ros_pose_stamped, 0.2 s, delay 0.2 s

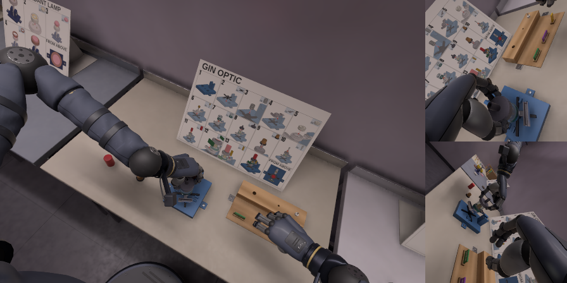R 455 -195 1033, 31 37 -87, 5 91 40, 24, tips 15 27 124, 24 66 126, 6 66 126, -10 40 66, -21 39 60. L 452 68 1000, 0 1 -100, -87 48 1, 43, tips 15 -17 124, 24 -75 125, 6 -75 125, -10 -40 59, -21 -39 53. Camera 216 -89 1647, 53 22 -82, 53 -84 12
right_pose: {position: {x: 0.4548, y: -0.1955, z: 1.0325}, orientation: {x: 0.058, y: 0.966, z: 0.200, w: 0.150}}
right_gripper: {position: 0.0239}
right_thumb: {thumb_x: 0.0146, thumb_y: 0.0272, thumb_z: 0.1245}
right_index: {index_x: 0.0236, index_y: 0.0663, index_z: 0.1257}
right_middle: {middle_x: 0.0063, middle_y: 0.0657, middle_z: 0.1258}
right_ring: {ring_x: -0.0098, ring_y: 0.0404, ring_z: 0.0662}
right_little: {little_x: -0.0215, little_y: 0.0391, little_z: 0.0595}
left_pose: {position: {x: 0.4520, y: 0.0676, z: 1.0002}, orientation: {x: -0.508, y: 0.861, z: 0.006, w: 0.003}}
left_gripper: {position: 0.0427}
left_thumb: {thumb_x: 0.0154, thumb_y: -0.0173, thumb_z: 0.1243}
left_index: {index_x: 0.0241, index_y: -0.0751, index_z: 0.1252}
left_middle: {middle_x: 0.0063, middle_y: -0.0749, middle_z: 0.1249}
left_ring: {ring_x: -0.0097, ring_y: -0.0400, ring_z: 0.0592}
left_little: {little_x: -0.0212, little_y: -0.0394, little_z: 0.0534}

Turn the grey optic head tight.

right_pose: {position: {x: 0.4549, y: -0.1959, z: 1.0324}, orientation: {x: 0.058, y: 0.966, z: 0.200, w: 0.151}}
right_gripper: {position: 0.0234}
right_thumb: {thumb_x: 0.0147, thumb_y: 0.0271, thumb_z: 0.1244}
right_index: {index_x: 0.0236, index_y: 0.0655, index_z: 0.1252}
right_middle: {middle_x: 0.0057, middle_y: 0.0658, middle_z: 0.1258}
right_ring: {ring_x: -0.0098, ring_y: 0.0404, ring_z: 0.0659}
right_little: {little_x: -0.0213, little_y: 0.0391, little_z: 0.0589}
left_pose: {position: {x: 0.4507, y: 0.0678, z: 0.9998}, orientation: {x: -0.223, y: 0.975, z: 0.000, w: -0.004}}
left_gripper: {position: 0.0279}
left_thumb: {thumb_x: 0.0154, thumb_y: -0.0328, thumb_z: 0.1215}
left_index: {index_x: 0.0236, index_y: -0.0674, index_z: 0.1235}
left_middle: {middle_x: 0.0063, middle_y: -0.0673, middle_z: 0.1231}
left_ring: {ring_x: -0.0098, ring_y: -0.0409, ring_z: 0.0572}
left_little: {little_x: -0.0211, little_y: -0.0403, little_z: 0.0521}
